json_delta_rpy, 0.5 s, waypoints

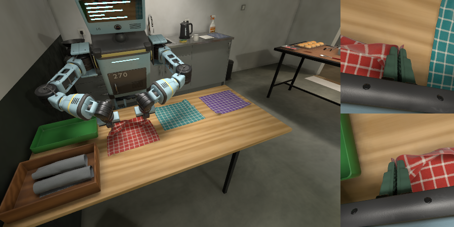R 414 -169 75, -54 1 -84, 1 100 1, 3. L 410 29 76, -55 -1 -84, -1 100 -1, 3. Base. Camera 1232 -75 681, -77 26 -59, 34 94 -4

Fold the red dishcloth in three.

{"right": {"position": {"x": 34.4, "y": -0.9, "z": -21.1}, "rotation": {"roll": -0.3, "pitch": 10.6, "yaw": -0.1}, "grip": 0.05}, "left": {"position": {"x": 35.3, "y": -0.3, "z": -21.8}, "rotation": {"roll": -0.1, "pitch": 10.8, "yaw": 0.0}, "grip": 0.05}}
